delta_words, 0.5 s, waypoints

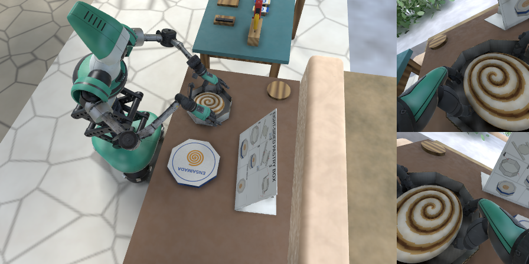R -26 1378 959, 6 97 24, 95 2 -32, 65, tips 14 6 124, 23 87 125, 6 86 125, -18 144 97, -39 124 85. L 9 1379 1122, -5 97 -24, -99 -3 11, 65, tips 15 -7 124, 23 -86 126, 7 -87 125, -17 -145 97, -38 -123 85. Base. Camera 1405, -4 85 53, 100 5 0

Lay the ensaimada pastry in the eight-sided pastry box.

R down 9 tipnear 2 tipleft 1 close 1t500500500i500500500m500500500r500500500 L right 1 down 9 tipaway 2 close 1t501500500i500500500m500500500r500500500 B500500500
